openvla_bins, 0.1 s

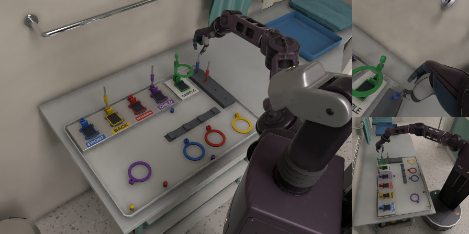R 90 -265 1264, -17 71 69, -62 -62 48, 10, tips 12 23 104, 13 56 105, 5 36 62, -8 34 55, -18 33 50. Base. Camera 1684, 7 -65 -76

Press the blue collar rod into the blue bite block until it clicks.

129 129 129 128 128 128 32 128 128 128 128 128 128 128 128 128 128 128 128 128 128 128 128 128 128
